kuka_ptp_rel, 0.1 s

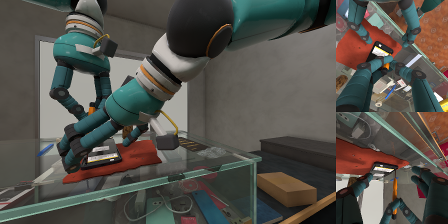R joints 115 59 -100 134 47 -47 -6, 429 -8 47, 56 46 -69, -63 77 0, 85, tips 0 -51 145, 12 51 147, -12 51 147. L joints 105 39 -66 86 -78 102 -162, 455 32 106, 0 1 -100, -60 80 1, 0, tips 0 3 143, 12 -6 145, -12 -4 145. Torso joints 484. Base. Head -22 0. Camera 191 -34 114, 92 -38 0, -38 -92 0

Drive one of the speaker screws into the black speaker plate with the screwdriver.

R: GRIP(85.1)
